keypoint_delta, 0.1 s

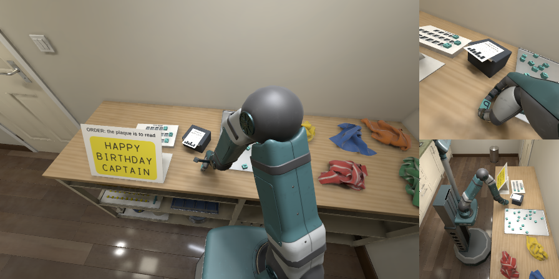R -31 725 426, -40 91 -10, 16 17 97, 10, tips 15 28 124, 16 63 125, 7 44 64. Base. Camera 747, 0 77 64, 100 0 0

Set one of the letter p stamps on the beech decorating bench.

R500501500500501505499499496t500499500i500501500m500500502 B500500500
